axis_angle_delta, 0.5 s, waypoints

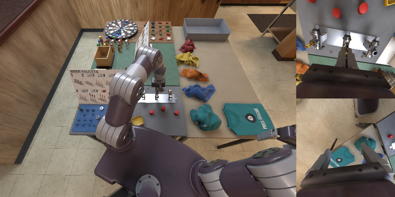R 323 -433 360, 0 0 -100, 0 100 0, 94. L 509 183 139, 1 0 -100, -41 91 0, 8. Base. Head 25 60. Camera 4 27 921, 45 21 -87, 42 -91 0

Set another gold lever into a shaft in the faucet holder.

right position: 0.0 0.1 0.0
left position: 0.0 0.0 -1.0; gripper: 0.7
base: 0.0 0.0 0.0
head: -0.3 -0.1
